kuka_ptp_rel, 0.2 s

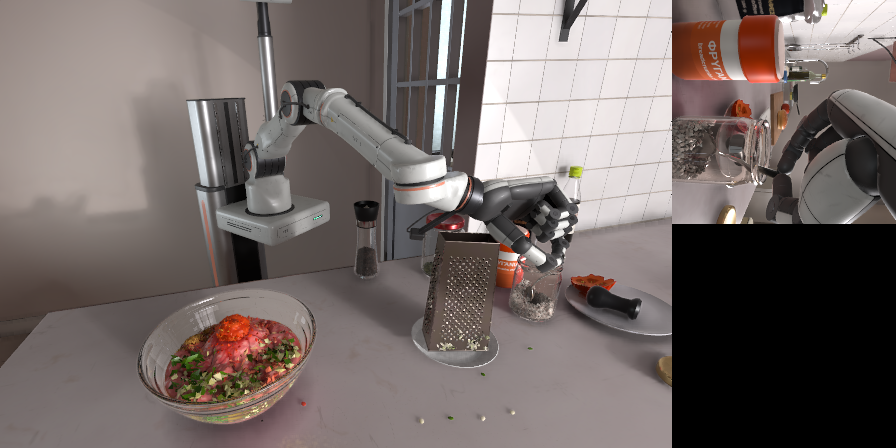R joints 20 54 57 -84 -63 38, 939 -112 127, 80 -1 -59, 16 97 19, 0, tips 25 53 156, 28 74 155, 10 64 90, -14 60 80, -31 59 73. Torso joints 524. Camera 964 -768 408, -58 73 -35, 79 61 -3

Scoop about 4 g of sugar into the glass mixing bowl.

SET_thumb({thumb_x 0.4, thumb_y 1.1, thumb_z -1.0})
SET_little({little_x -0.4, little_y 0.3, little_z -1.5})
